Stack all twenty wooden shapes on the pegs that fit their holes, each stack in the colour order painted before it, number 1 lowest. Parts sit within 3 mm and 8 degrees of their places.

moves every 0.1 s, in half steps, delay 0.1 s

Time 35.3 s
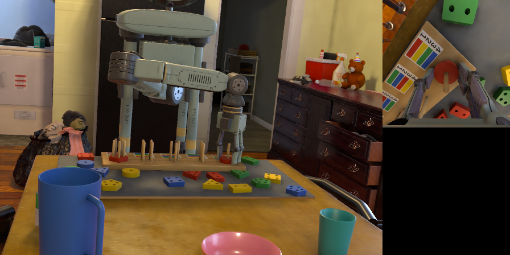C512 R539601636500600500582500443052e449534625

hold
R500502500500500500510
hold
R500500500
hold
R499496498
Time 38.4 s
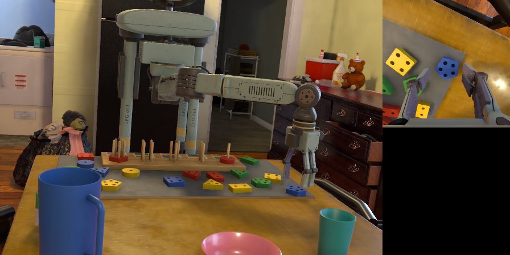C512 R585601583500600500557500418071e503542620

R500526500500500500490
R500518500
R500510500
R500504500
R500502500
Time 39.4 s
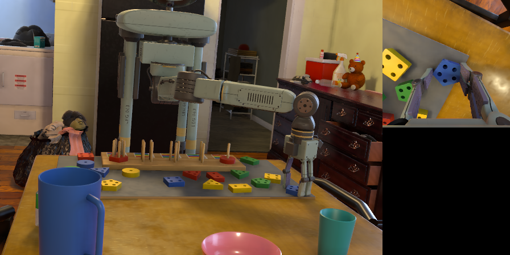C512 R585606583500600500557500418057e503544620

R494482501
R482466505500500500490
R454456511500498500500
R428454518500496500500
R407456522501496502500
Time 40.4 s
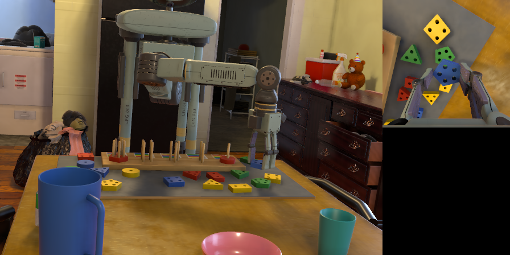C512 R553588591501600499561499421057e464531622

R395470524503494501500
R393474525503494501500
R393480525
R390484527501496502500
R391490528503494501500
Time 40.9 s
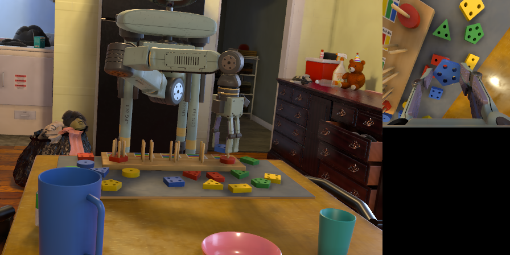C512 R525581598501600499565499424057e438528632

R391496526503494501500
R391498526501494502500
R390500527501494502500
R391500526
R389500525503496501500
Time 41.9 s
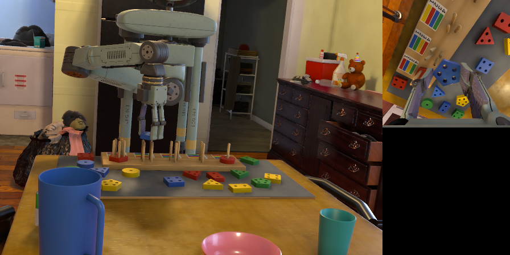C512 R468580612501600500572500431057e399536673

R407506522501494502500e471496583
R435512514501496502500e481512553
R459516508
R482510505501498502500
R495504503
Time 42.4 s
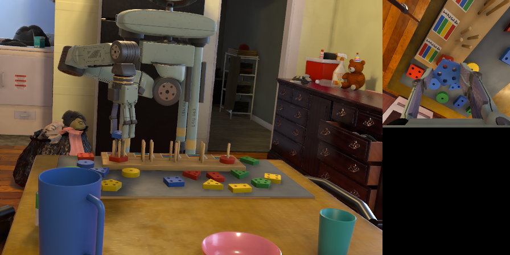C512 R449583616500600500575500433057e394537686

hold
hold
R500504500
R500508500
R500514500
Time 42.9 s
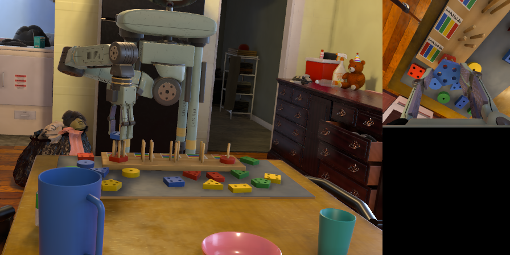C512 R449584616500600500575500434057e394538686

R500516500
R500522500
R502528499
R500536500
R500538500
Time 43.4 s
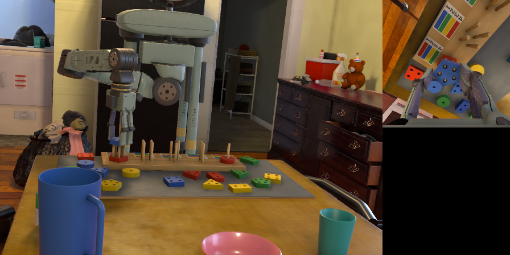C512 R449590616500600500575500434057e394541686

R500536500
R500530500
R500522500
R500514500
hold
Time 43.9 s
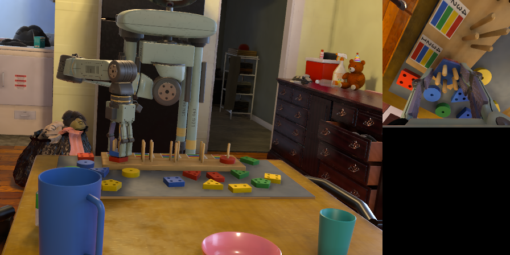C512 R449598616500600500575500434057e393545686

hold
R500502500500500500510
hold
hold
hold
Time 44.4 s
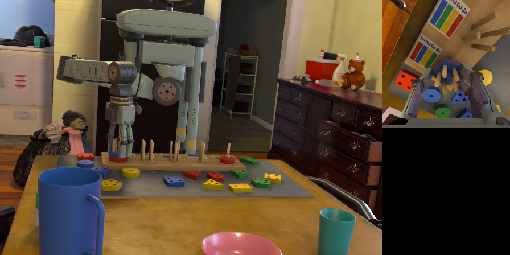C512 R449598616500600500575500434065e393545686

R500496500
R500480500
R500458500
R500434500500498500500
R502422495500496500500
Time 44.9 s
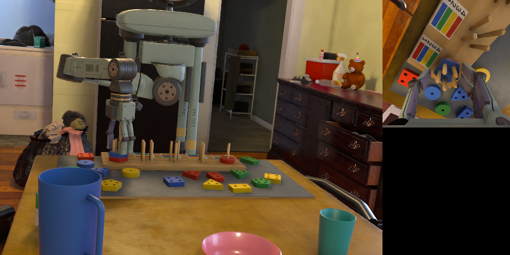C512 R449592616500600500575500434067e394541686

R516428474500494500500
R531442452500494500500
R542472435500494500500
R547500426500494500500
R542536430
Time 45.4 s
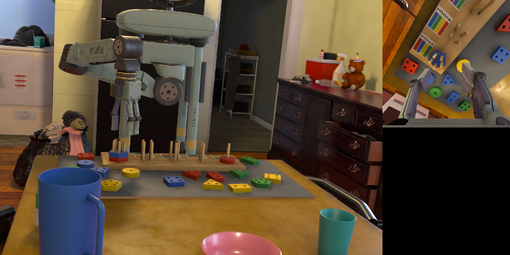C512 R456578605500600500578500438067e400534671

R532566445500496500500
R520580465500494500500
R513582477498494501500
R508566489497496499500
R504548495497496499500
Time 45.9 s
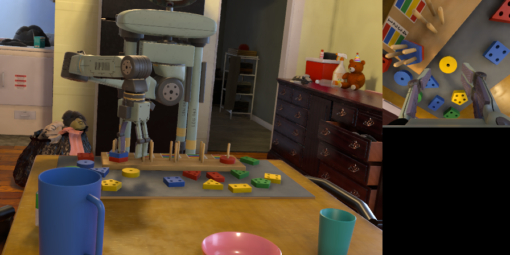C512 R462593595500600501581501441067e403541662

R501524497
hold
hold
hold
hold
R501510502
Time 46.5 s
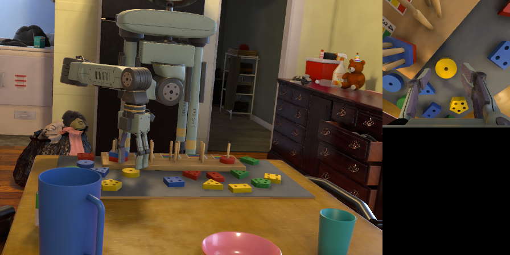C512 R463599594500600500582500443067e403544662

R501522502
R500528500
R499524498500500500489
R500518500
R500510500
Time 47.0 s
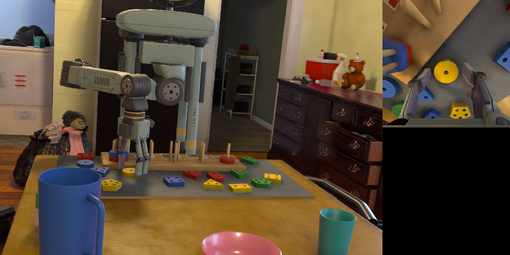C512 R463605594500600500582500443062e402547661

R500506500
R500502500
hold
R500498500500500500488
hold
hold
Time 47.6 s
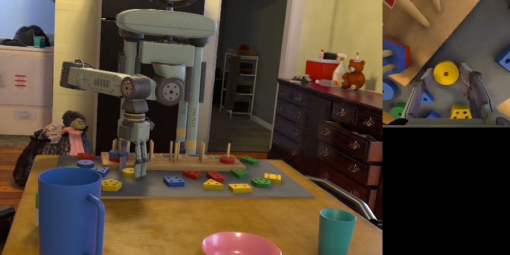C512 R463606594500600500582500443055e402547661

hold
hold
hold
R500498500
R503480501
R509458504
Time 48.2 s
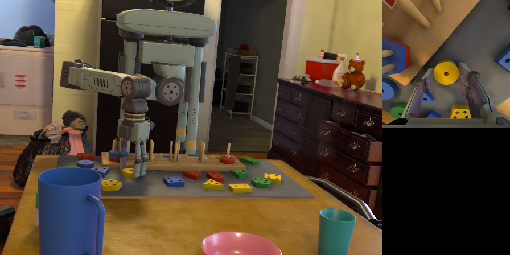C512 R463605594500600500582500443052e402546661

R522434511
R536418522
R552414529
R564418536
R579434542
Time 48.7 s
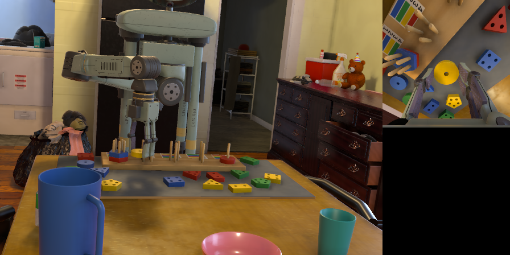C512 R472586599500600499582500442052e406535659

R589454548
R596474553
R599488554e542468464
R599498554e547470461
R601502555e552472457
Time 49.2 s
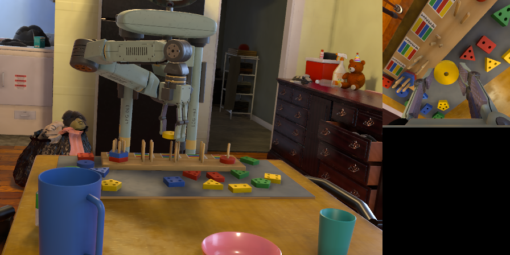C512 R496577612499600499582500443052e417526650

R601504555e559494444
R599506554e566510436
R598508552e571504442
R599508554e580504442
R592510551e583516443
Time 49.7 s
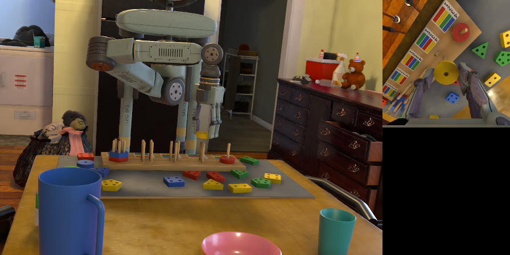C512 R522579627499600500582500442052e435525635

R582514545e579514452
R561518534e559502471
R539518522
R516512509
hold
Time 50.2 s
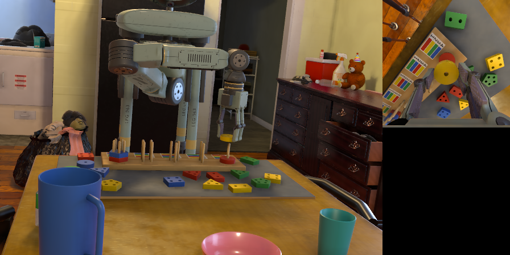C512 R539583636500600500582500442052e449526628

R500500500
R500500500
hold
R500504500
R500506500
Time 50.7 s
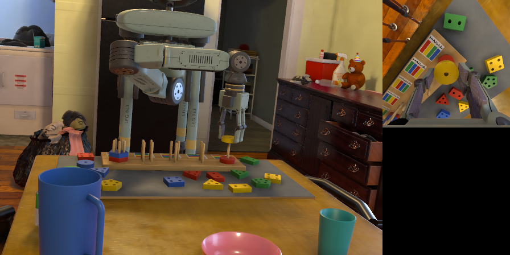C512 R539583636500600500582500442052e449526628

R500512500
R500516500
R500524500
R498528501
R500534500
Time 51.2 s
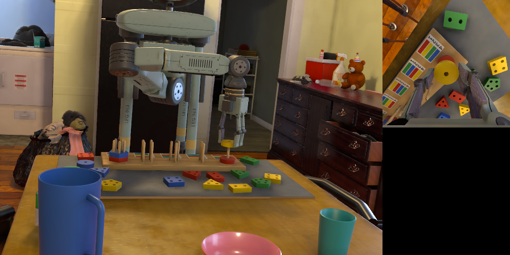C512 R539588636500600500582500443052e449528627

R500538500
R500536500
R500530500
R500522500
R500516500
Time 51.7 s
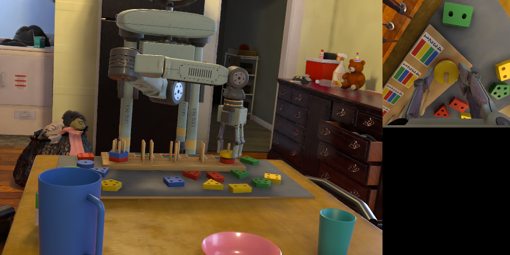C512 R539597636500600500582500442052e449532626

hold
R500502500
hold
hold
R500502500500500500510
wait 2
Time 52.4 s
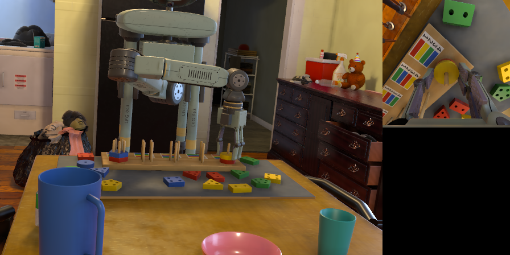C512 R539598636500600500582500442058e449532625

hold
R500488500
R500468500
R502446504500502500500
R505428506500504500500
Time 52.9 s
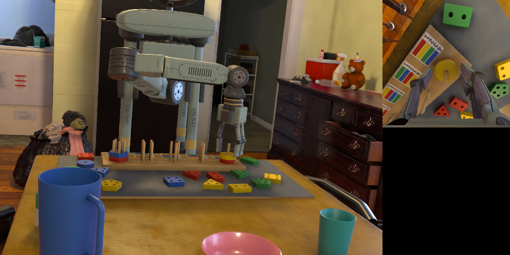C512 R539592636500600500582500442063e449530626

R523440522500506500510
R548474545500508500500e561504479
R566514560501508502500e583520468
R568540564502508499500e586514475
R559548557500508500500e577504484
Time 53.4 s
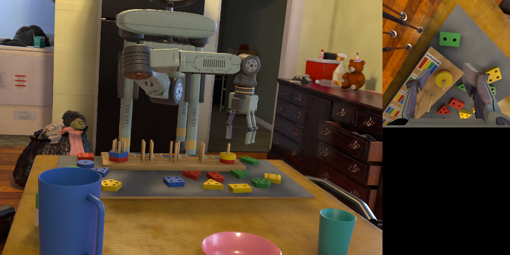C512 R551588647500600500578500437073e464528623

R552552552500508500500e575506488
R541550539500508500500
R526542524501506497500
R514528513501504497500
R505512506
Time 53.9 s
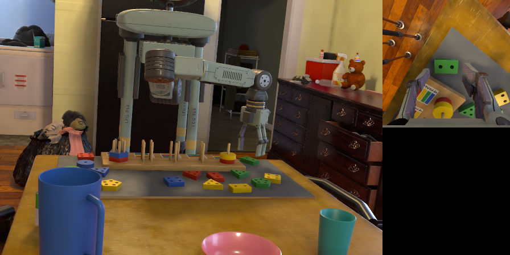C512 R561599656500600500574500432073e478530620

hold
R500500500
hold
R499506498
R500516500
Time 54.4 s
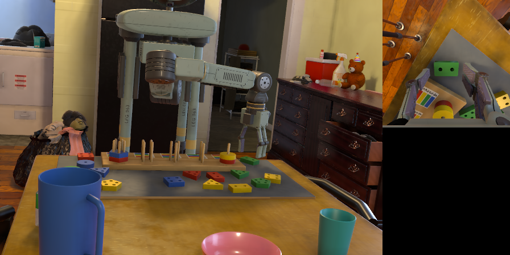C512 R561600657500600500573500432073e478531620

R500524500
R500526500
R500522500500500500490
R500514500
R500508500
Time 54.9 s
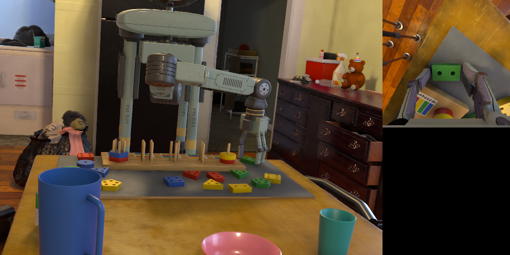C512 R561606657500600500573500432065e479533619

hold
hold
R500500500500500500489
hold
hold
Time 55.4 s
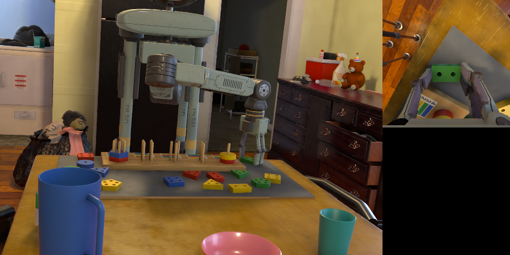C512 R561606657500600500573500432060e479533619

hold
R500496500
R497480499
R493460495500502500500
R477438487500512500500
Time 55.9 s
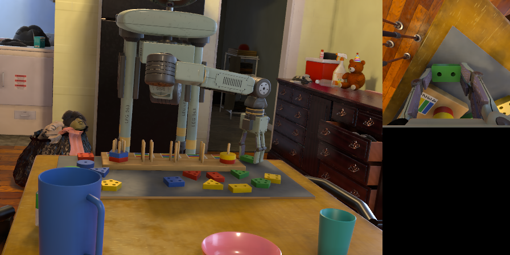C512 R560602656500600500573500432060e478532620

R460422476500524500500
R445420468500528500500e428498509
R434426460501528502500e421510510
R421444453501528502500e408504519
R412460449499530503500e400498528
